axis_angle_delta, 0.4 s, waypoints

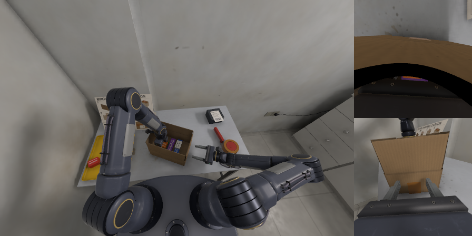R 354 -142 90, 36 91 -21, 93 -36 0, 69. L 436 89 57, 0 0 -100, 93 -36 0, 62. Base. Camera 48 -5 866, 61 -2 -79, -4 -100 0

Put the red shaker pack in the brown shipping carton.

right position: 0.0 0.0 0.0
left position: 0.0 0.0 3.0
base: 0.0 0.0 0.0
